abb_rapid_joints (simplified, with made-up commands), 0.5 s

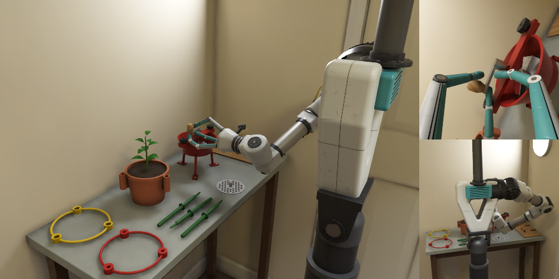R joints 43 61 -95 112 -48 -75 -54, 610 -294 994, 98 -18 -7, -5 10 -99, 26, tips 0 -18 200, 15 9 199, -20 11 199. Torso joints 430. Base. Camera -114 751 1488, 49 -78 -38, -84 -54 2
MoveAbsJ [43.5,61.4,-95.1,111.9,-48.2,-75.1,-53.7], v10, fine, tool0;
g_MoveTo 26.4;
Set_thumb [0.0,-18.2,199.6];
Set_index [15.2,9.1,199.1];
Set_middle [-19.9,11.3,199.3];
Set_torso [430.4];
Set_base [0.0,0.0,0.0];

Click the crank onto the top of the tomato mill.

MoveAbsJ [44.1,72.2,-89.7,123.6,-31.2,-66.9,-30.4], v100, fine, tool0;
g_MoveTo 38.9;
Set_thumb [0.0,-24.2,199.5];
Set_index [21.3,12.6,199.1];
Set_middle [-25.4,12.3,199.4];
Set_torso [429.5];
Set_base [0.1,0.1,0.0];
